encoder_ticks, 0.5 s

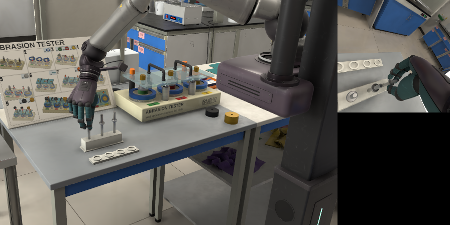R joints -50 73 -21 66 -114 -67 46, 415 426 85, 0 0 -100, -72 70 0, 10, tips 15 33 124, 24 58 125, 6 57 125, -10 40 62, -21 39 56. Torso joints 868. Base. Camera -577 876 584, 73 -56 -39, -59 -81 6
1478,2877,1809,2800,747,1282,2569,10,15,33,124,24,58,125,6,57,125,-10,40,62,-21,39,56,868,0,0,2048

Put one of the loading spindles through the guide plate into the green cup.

1466,2765,1781,2881,747,1269,2616,0,16,43,122,22,51,124,6,53,123,-9,41,57,-21,40,52,868,0,0,2048
